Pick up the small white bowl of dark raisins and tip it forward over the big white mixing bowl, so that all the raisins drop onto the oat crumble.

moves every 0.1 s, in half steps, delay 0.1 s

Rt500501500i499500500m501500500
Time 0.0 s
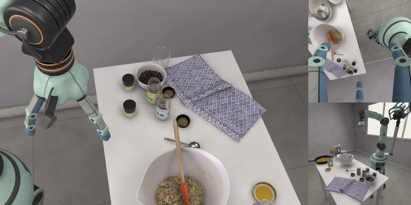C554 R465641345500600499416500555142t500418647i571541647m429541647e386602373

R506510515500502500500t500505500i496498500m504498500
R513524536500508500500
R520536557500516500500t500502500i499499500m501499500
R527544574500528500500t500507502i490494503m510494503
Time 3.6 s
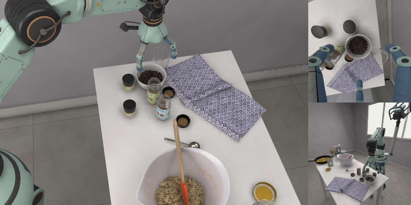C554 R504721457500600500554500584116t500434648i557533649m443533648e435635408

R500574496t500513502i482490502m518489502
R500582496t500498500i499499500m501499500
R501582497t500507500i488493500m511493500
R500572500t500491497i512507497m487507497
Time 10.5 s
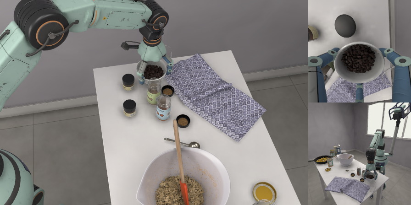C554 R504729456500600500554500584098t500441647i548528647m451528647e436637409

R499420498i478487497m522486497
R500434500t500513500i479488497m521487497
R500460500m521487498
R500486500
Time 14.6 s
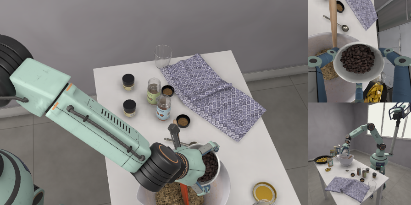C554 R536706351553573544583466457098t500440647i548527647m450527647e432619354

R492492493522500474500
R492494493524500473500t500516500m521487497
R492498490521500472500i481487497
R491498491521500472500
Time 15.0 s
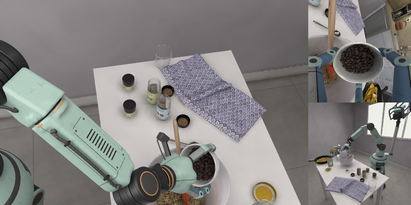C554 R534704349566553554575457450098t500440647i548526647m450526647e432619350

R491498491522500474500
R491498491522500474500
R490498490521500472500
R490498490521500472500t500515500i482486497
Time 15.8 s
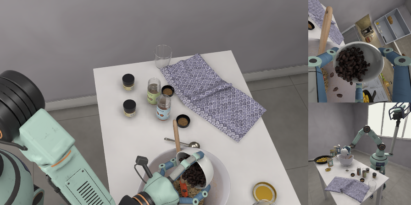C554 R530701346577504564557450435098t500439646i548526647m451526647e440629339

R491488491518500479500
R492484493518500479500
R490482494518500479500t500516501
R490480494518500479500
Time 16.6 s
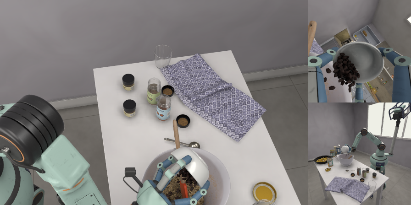C554 R527691343572464559541454422098t500439647i549525647m451526647e447639334

R494466497514500481500
R494466497514500483500
R496480497508500489500t500518499i475486496m526486496
R497494499503500496500t500516499i476486496m525487496
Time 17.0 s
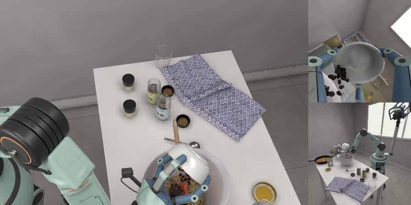C554 R525684342567451556536456418097t500441646i548527647m451527646e449640335

hold
Rt500515500i478487497m524487497
Rm523488497
Rt500514500i479488497
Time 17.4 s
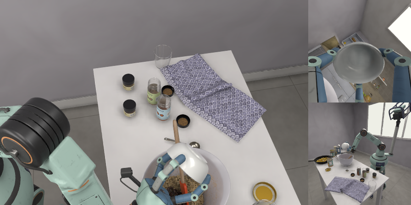C554 R525684342567450555536457417097t500441646i548527647m451527646e449640335

hold
Rt500513500i480488497m522489497
R500498504m522489498
R496496523491496500500m521489498
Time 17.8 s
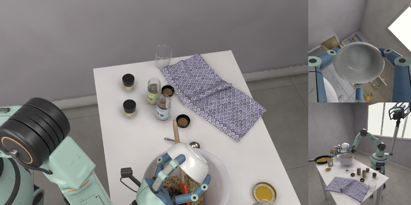C554 R525684342567450555536457417097t500441646i548527647m451527646e449640335

R493494541481492503500
R490494549472490507500
R489492554464488509500
R487490562459486509500
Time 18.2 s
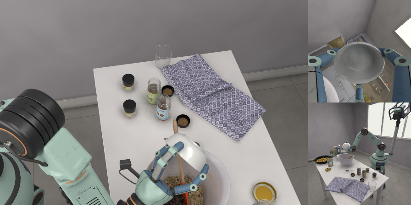C554 R524683351565463567542445428098t500441646i548527647m451527646e444632339

R485490572455484509500
R485492579453482510500
R482494583453482510500
R481496590453482510500
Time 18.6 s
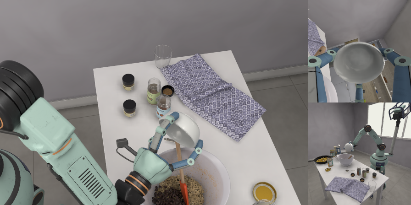C554 R520683368557493582554428456098t500441646i548527647m451527646e433621349

R482498592453482510500
R481500597453482510500
R481502602453484510500
R481506602453484510500
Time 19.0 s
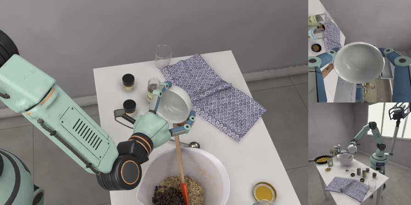C554 R515684388545527585563423491098t500441646i548527647m451527646e422612362

R482510604454482512500
R482514604454482512500i480489498
R482520604453482510500
R483524601453484510500
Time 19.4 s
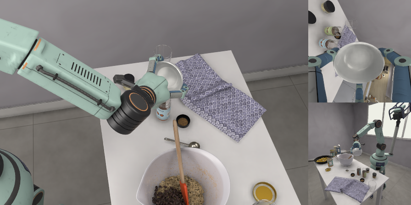C554 R511688411530559575568432527098t500441646i548527647m451527646e415609372

R484528598455484509500
R484532596455484509500
R486538590454484512500
R487544587453484510500
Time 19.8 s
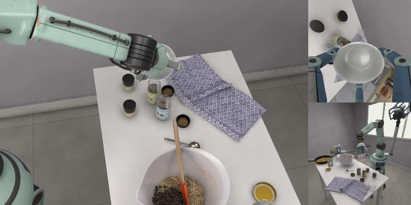C554 R507696435515586548566455560098t500441646i548527647m451528647e418613382

R488550582453482510500i479489497
R490554572455482509500
R491562562456484508500
R492578552461486508500
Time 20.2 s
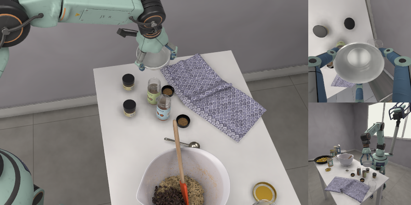C554 R505707449505598520560481578098t500441646i548527647m451528646e429624398

R495592544467490507500
R497600524481494503500
R499602507494496501500
R499590498
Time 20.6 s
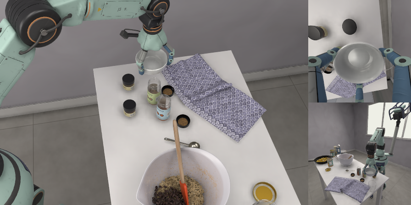C554 R504731456500600500554500584098t500441646i548527647m451528646e436638409

R499578498
R500558500
R500536500
R500516500
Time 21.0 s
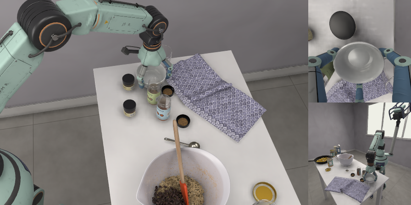C554 R504744456500600500554500584098t500441646i548527647m451528646e439643411

hold
hold
R500500500498502501500t500509501i485492499m515492499
Rt500503500i496498500m504498500
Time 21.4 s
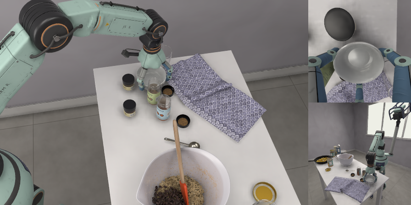C554 R504745456500600500555500584098t500441646i548527647m451528646e439643411

R500500500500500500500t500499500i501501500m499501500
Rt500497500i503502500m497502500
Rt500495500i505503500m495503500
Rt500483500i517510500m484509500
Rt500486500i514508500m487508500
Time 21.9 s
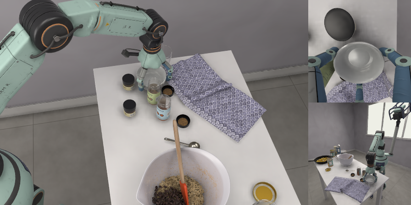C554 R504745456500600500555500584115t500432646i556532647m443532647e439643411

Rt500492500m492505500
Rt500500501i502501499
hold
Rt500501500
hold
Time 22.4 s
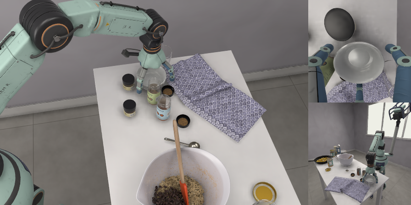C554 R504745456500600500555500584133t500425647i565537646m435537647e439643411

R500494500
R500474500
R500450500
R499426498
R499410498
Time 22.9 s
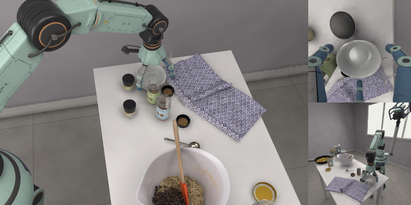C554 R504737456500600500555500584133t500425647i565537646m435537647e437639409

R500402500
R500406500
R500416500
R500436500
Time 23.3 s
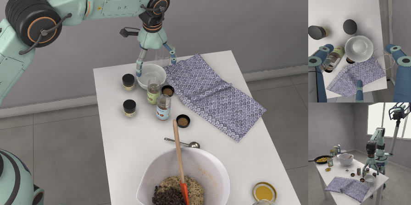C554 R504716456500600500555500584133t500425647i565537646m435537647e434633407

R500466500
R500490500
hold
hold
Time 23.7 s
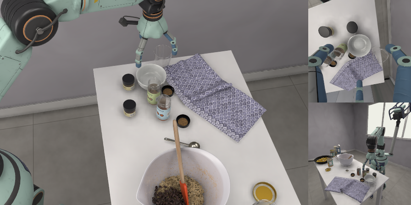C554 R504710456500600500555500584133t500425647i565537646m435537647e433633406

hold
hold
hold
hold
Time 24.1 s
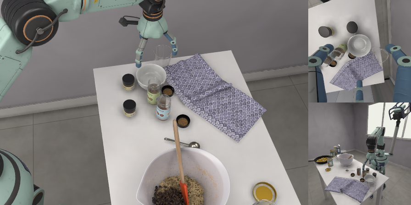C554 R504710456500600500555500584133t500425647i565537646m435537647e433633406

hold
hold
hold
hold
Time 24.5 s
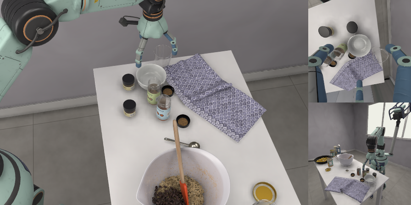C554 R504710456500600500555500584133t500425647i565537646m435537647e433633406

done
